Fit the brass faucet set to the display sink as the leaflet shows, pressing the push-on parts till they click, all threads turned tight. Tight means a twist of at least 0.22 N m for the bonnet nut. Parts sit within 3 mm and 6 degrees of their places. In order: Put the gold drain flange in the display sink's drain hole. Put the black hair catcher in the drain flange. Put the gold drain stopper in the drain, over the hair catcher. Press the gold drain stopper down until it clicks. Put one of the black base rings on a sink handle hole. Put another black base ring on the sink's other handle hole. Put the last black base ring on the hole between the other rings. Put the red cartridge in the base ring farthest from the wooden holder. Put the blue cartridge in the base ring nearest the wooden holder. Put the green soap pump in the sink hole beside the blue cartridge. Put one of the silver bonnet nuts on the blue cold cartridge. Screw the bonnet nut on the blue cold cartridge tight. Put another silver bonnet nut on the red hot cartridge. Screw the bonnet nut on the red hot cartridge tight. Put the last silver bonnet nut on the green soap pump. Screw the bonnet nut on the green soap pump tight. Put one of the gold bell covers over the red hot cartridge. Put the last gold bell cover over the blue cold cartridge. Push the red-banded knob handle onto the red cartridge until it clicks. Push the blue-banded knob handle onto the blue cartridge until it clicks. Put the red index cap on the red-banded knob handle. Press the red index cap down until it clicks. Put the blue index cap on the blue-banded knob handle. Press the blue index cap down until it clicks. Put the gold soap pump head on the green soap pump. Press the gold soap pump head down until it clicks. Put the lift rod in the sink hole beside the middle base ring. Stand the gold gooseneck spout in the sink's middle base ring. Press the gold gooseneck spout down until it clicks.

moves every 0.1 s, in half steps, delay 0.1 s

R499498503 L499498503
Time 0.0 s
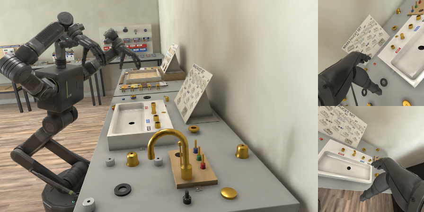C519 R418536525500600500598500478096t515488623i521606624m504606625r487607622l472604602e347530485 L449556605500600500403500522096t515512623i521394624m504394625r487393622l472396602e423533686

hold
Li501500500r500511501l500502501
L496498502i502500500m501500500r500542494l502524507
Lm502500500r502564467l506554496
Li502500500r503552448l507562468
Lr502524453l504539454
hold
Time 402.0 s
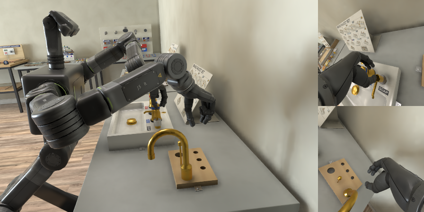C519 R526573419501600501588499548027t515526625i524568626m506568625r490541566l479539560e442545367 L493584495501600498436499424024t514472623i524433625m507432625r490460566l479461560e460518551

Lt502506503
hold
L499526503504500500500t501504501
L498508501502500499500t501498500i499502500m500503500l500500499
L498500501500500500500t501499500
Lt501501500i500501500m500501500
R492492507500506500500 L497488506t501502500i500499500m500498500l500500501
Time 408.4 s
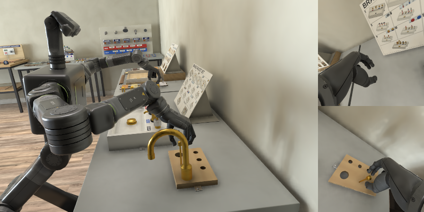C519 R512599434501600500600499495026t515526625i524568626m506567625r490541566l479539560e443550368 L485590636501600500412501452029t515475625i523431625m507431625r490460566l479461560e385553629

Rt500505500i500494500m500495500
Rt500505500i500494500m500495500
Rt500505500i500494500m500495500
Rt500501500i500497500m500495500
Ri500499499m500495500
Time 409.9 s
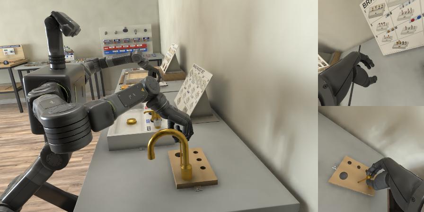C519 R512594434501600500600499495008t515535625i525558626m507557625r491541561l479540555e443549368 L485590636501600500412501452029t515475625i523431625m507431625r490460566l479461560e385553629

R497446520r499501498e514478513
R493444542500498500500t502509497i498493498l500501498e530474525
R490444569500496500500r500501498e544466540
R489454588t502510497m499496499
R488462600500496500500
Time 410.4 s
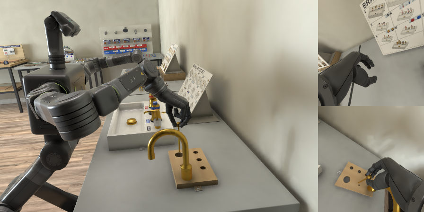C519 R511582442501600500600499497008t515535625i524558626m507557625r490542558l478541552e449542373 L485590636501600500412501452029t515475625i523431625m507431625r490460566l479461560e385553629

R486474603r500501499
R484478604500496500500m500497499l500501499e557470580
R484482604500496500500e552470583
R484484604500496500500e548474588
R484486604502496499500e542476593
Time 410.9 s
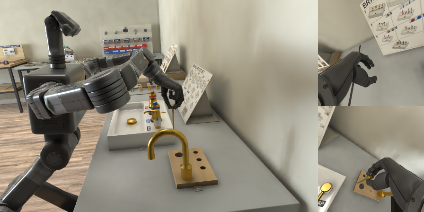C519 R507575470501600500600499501007t515535625i524558626m506556625r490543556l478542551e464534392 L486590636501600500412501452029t515475625i523431625m507431625r490460566l479461560e385552629

R485484606502496499500e537478596
R485482606e530476600
R484482604500496500500e524482603
R483484603500496500500e516482601
R484484604502496499500e509482604
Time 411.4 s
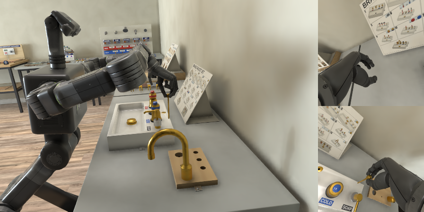C519 R504571498501600500600499504007t515535625i524558626m506556625r490543556l478542551e473529418 L486590636501600500412501452029t515475625i523431625m507431625r490460566l479461560e385553629

R485484606502496499500
R484490604502496499500
R486494599502496499500
R486498587
R489504568502498499500
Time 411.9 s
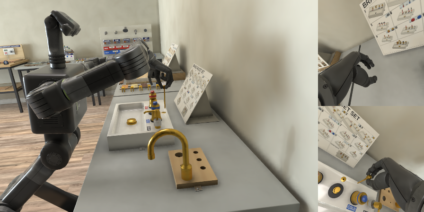C519 R500568526501600500600499507007t515535625i524558626m506556625r490543556l478542551e474526444 L485591636501600500412501452029t515475625i523431625m507431625r490460566l479461560e385552629

R491508546e488498550
R494510526e492500532
R495508512500498500500
R499508503
R497506499
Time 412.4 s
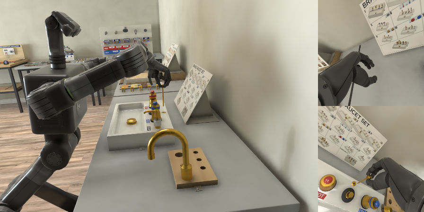C519 R499571538501600500600499509007t515535625i524558626m506556625r490543556l478542551e472527455 L486590636501600500412501452029t515475625i523431625m507431625r490460566l479461560e386553629

R497502499
hold
hold
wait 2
Ri498492497
R497496495
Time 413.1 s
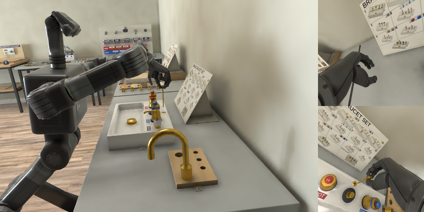C519 R499572538501600500600499509007t515535625i524558626m506556625r490543556l478542551e472528456 L486590636501600500412501452029t515475625i523431625m507431625r490460566l479461560e385553629

hold
R498496496
hold
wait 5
R498500496
R496504497
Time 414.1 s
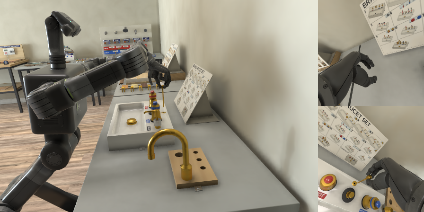C519 R499572538501600500600499509007t515535625i524558626m506556625r490543556l478542551e472528455 L486590636501600500412501452029t515475625i523431625m507431625r490460566l479461560e385553629

R496508497502500499500
R497510499
R497510499
R497508499502500499500
R496508497
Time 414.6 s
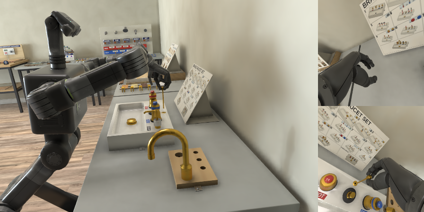C519 R498574538501600501600499509007t515535625i524558626m506556625r490543556l478542551e473529455 L486590636501600500412501452029t515475625i523431625m507431625r490460566l479461560e385553629

R496508497
R496508497
R497508499502500499500
R497510499
R498510496
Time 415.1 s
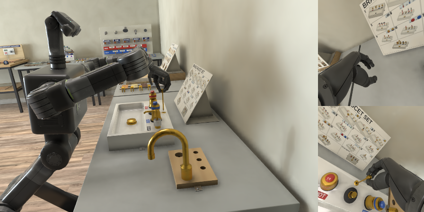C519 R498577539502600502600498509007t515535625i524558626m506556625r490543556l478542551e473530455 L486590636501600500412501452029t515475625i523431625m507431625r490460566l479461560e385553629

R498508496
R498506496
R496504497
R496502497
R499504498502500499500
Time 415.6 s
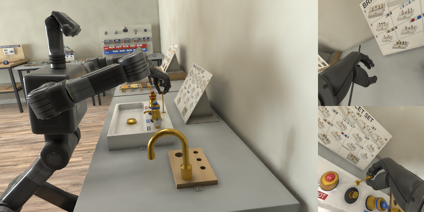C519 R498580539502600502600498509007t515535625i524558626m506556625r490543556l478542551e474532455 L486590636501600500412501452029t515475625i523431625m507431625r490460566l479461560e385553629

R499506498
R499508498
R498508496
R498508496
R498508496
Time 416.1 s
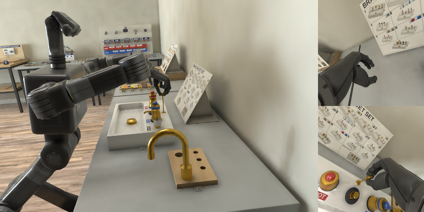C519 R498582539502600503600498509007t515535625i524558626m506556625r490543556l478542551e474533455 L486590636501600500412501452029t515475625i523431625m507431625r490460566l479461560e385553629

R497510499
R497510499
R499508498
R498508496
R498508496
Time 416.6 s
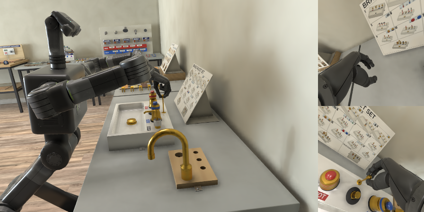C519 R498585539502600503600498509007t515535625i524558626m506556625r490543556l478542551e475535455 L486590636501600500412501452029t515475625i523431625m507431625r490460566l479461560e385553629

R498508496
R499508498
R497510499e498500505
R497510499e499504507
R496508497e502514504
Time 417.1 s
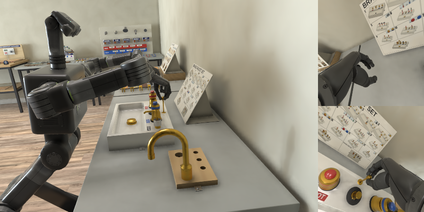C519 R498588539502600503600498509007t515535625i524558626m506556625r490543556l478542551e475536455 L486590636501600500412501452029t515475625i523431625m507431625r490460566l479461560e385553629

R498510496e504522503
R499508498e504524503
R498510496
R499508498
R499504498
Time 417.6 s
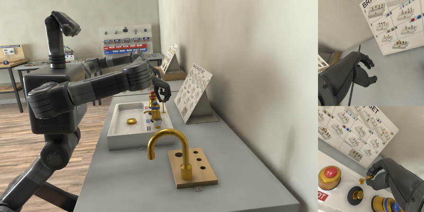C519 R498591539502600503600498509007t515535625i524558626m506556625r490543556l478542551e476541455 L486591636500600500412501452029t515475625i523431625m507431625r490460566l479461560e386553629

hold
hold
R498498496
hold
Rt501508498i499494498m500498499
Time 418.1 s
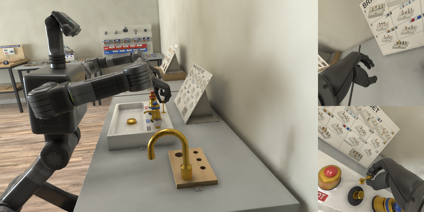C519 R498592539502600503600498509007t515535625i524558626m506556625r490543556l478542551e476541455 L486590636501600500412501452029t515475625i523431625m507431625r490460566l479461560e385553629

Rt500503499i500498499m500499499
Rt500499500i500501500m500501500
Rt500499500i500501500
Rt500498500i499502500m500502500
Rt500498500i499502500m500503500
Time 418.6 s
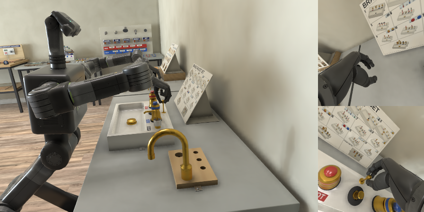C519 R498592539502600503600498509011t514533625i524560626m506557625r490543556l478542551e476541455 L486590636501600500412501452029t515475625i523431625m507431625r490460566l479461560e385553629

Rt500495500i499506500m500506500r500499501l500499501
Rm500506500r500498504l500500503
Rt501498499i500503499r500499504l500499504
Rr500499503l501498506
R497496499r500499506
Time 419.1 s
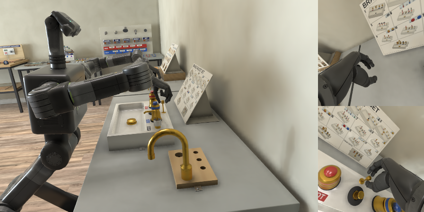C519 R498592539502600503600498509021t515529624i523565626m506564625r490541560l478541554e476541455 L486590636501600500412501452029t515475625i523431625m507431625r490460566l479461560e385553629

R497478499r500499505l500499502
R497456495500498500500t500496500i500503500m500504500r500500504l500500502
R499436482500490500500t500491500i500509500m500509500
R500426463500480500500r500500501
R503432435500472500500l501499501
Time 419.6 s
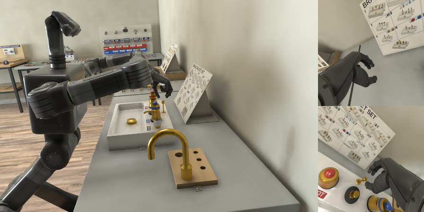C519 R498583537502600503599498513031t515524624i523570625m506570625r490540565l478540559e476538453 L485590636501600500412501452029t515475625i523431625m507431625r490460566l479461560e385553629

R505444409500468500500e505478397
R504460395498468501500e500488379
R504470391498468501500
R504478391498466501500
R504482391500466500500
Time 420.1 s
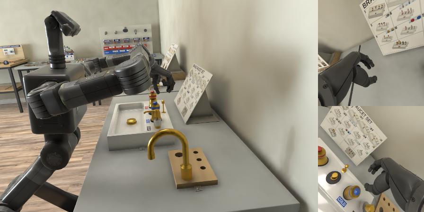C519 R499571512501600502591498541038t515520624i523574625m506574625r490540566l479539560e476534425 L486590636501600500412501452029t515475625i523431625m507431625r490460566l479461560e385552629

R505486388500468500500
R506486385498468501500e457520384
R505484388498466501500
R505484388498466501500
R503488389498468501500
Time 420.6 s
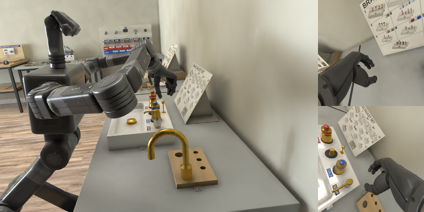C519 R501568484501600502575498566038t515520624i523574625m506574625r490540566l479539560e467540394 L485590636501600500412501452029t515475625i523431625m507431625r490460566l479461560e385552629

R507486387500468500500
R506486390500466500500
R507486387500466500500
R506486385498466501500
R506486385497466499500e453508460
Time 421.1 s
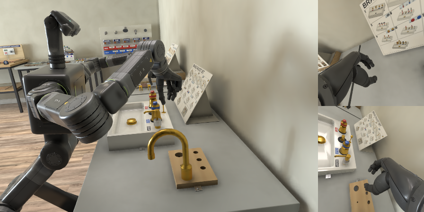C519 R502565455500600502553498585038t515520624i523574625m506574625r490540566l479539560e452547375 L485590636501600500412501452029t515475625i523431625m507431625r490460566l479461560e385552629

R505486388499466498500e460502469
R506490390499468498500
R505494392498468501500
R506502399498470501500
R504506420497476499500
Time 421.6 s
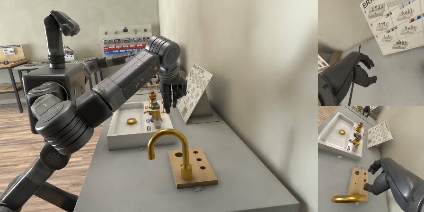C519 R504562426500600502526498597038t515520624i523574625m506574625r490540566l479539560e442549367 L485590636501600500412501452029t515475625i523431625m507431625r490460566l479461560e385552629

R502510444497482499500
R501512468500488500500
R500512484500492500500
R501510493
R500506496
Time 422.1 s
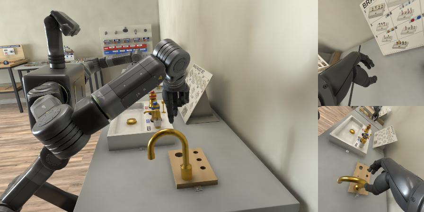C519 R505565415500600501513499599038t515520624i523574625m506574625r490540566l479539560e441551366 L485590636501600500412501452029t515475625i523431625m507431625r490460566l479461560e385552629

R499504498
hold
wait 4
R500498500
R498500501500498500500
R498500501
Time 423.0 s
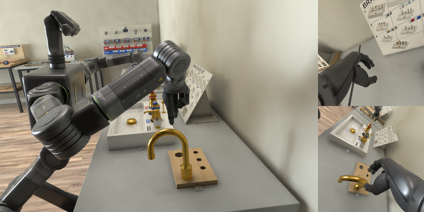C519 R505566415500600501513499599038t515520624i523574625m506574625r490540566l479539560e440551366 L485590636501600500412501452029t515475625i523431625m507431625r490460566l479461560e385552629

hold
R500498500
hold
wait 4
R503504496500492500500
R503508494500482500500
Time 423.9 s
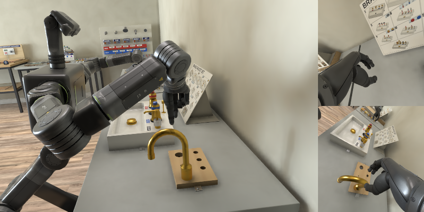C519 R505566415500600501512499599038t515520624i523574625m506574625r490540566l479539560e441551366 L485590636501600500412501452029t515475625i523431625m507431625r490460566l479461560e385552629

R507512492500474500500
R507514492500474500500
R506520494500480500500
R503524496500488500500e504504503
R499530498e495504496
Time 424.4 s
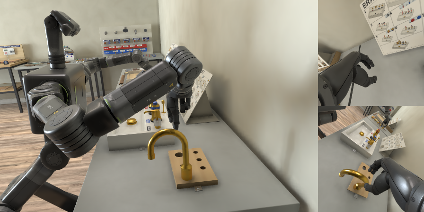C519 R507571414500600501492499600038t515520624i523574625m506574625r490540566l479539560e445552369 L486590636501600500412501452029t515475625i523431625m507431625r490460566l479461560e385552629

R499532498
R499528498
R499520498
R499510498
hold
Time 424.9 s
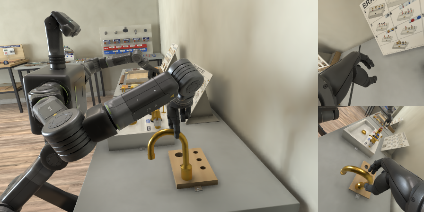C519 R507578414500600501491499600038t515520624i523574625m506574625r490540566l479539560e444554368 L485590636501600500412501452029t515475625i523431625m507431625r490460566l479461560e385553629

R497498499
Rt500502500i500498500m500498500
Rt500504500i500496500m500495500
hold
Rt500504500i500496500m500495500
Ri500496500m500495500
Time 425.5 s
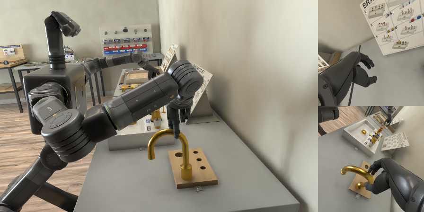C519 R506578414500600501491499600031t515524624i523570625m506569625r490540566l479539560e443554368 L485590636501600500412501452029t515475625i523431625m507431625r490460566l479461560e385553629

Rt500503500i500496500m500495500
Rt500503500i500496500m500495500
Ri500496500m500495500
Rt500503500i500496500m500495500
Rt500503500i500496500m500501500
